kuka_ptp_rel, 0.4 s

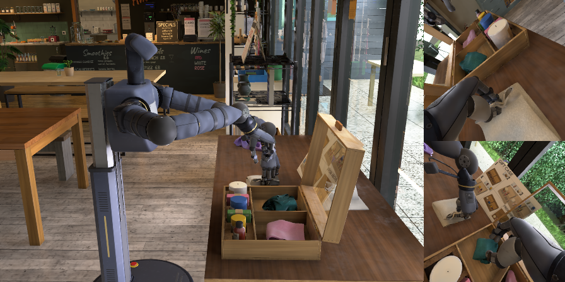R joints 100 62 -97 106 85 -55 17, 562 -238 204, 0 0 -100, 86 50 1, 26, tips 15 26 124, 24 67 126, 6 67 125, -10 40 66, -22 39 60. L joints 74 7 -83 56 95 -62 -45, 594 -56 37, 0 12 -99, -4 99 12, 1, tips 14 -34 125, 24 -51 126, 5 -49 126, -10 -43 56, -22 -42 51. Torso joints 683. Base. Camera 472 -1739 743, -6 95 -30, 100 6 -2

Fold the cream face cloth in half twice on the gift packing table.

L: PTP_REL {A1 -0.38, A2 0.00, A3 0.20, A4 -0.17, A5 0.04, A6 0.42, A7 -0.38}
L: GRIP(0.0)
L: SET_thumb({thumb_x -1.1, thumb_y 11.4, thumb_z 3.9})
L: SET_index({index_x 2.4, index_y -10.0, index_z 3.2})
L: SET_middle({middle_x 0.3, middle_y -10.3, middle_z 3.3})
L: SET_ring({ring_x 0.1, ring_y 1.8, ring_z 2.3})
L: SET_little({little_x -0.2, little_y 0.0, little_z 0.9})
